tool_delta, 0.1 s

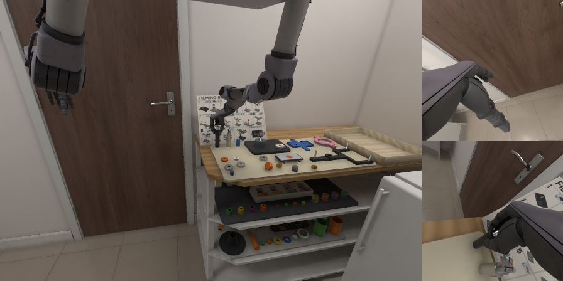R 37 368 1010, 0 100 0, -83 0 56, 17, tips 16 31 125, 22 62 125, 5 63 126, -11 40 64, -27 38 57. L -599 199 806, 0 100 0, 44 0 -90, 96, tips 15 12 123, 26 -105 124, 5 -106 125, -16 -106 122, -40 -102 103. Base. Camera 471, 0 38 92, 100 -1 0

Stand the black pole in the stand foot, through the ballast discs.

R500500499500500500485t502520493i499491497m500488495r500500498l500500498 B500500500
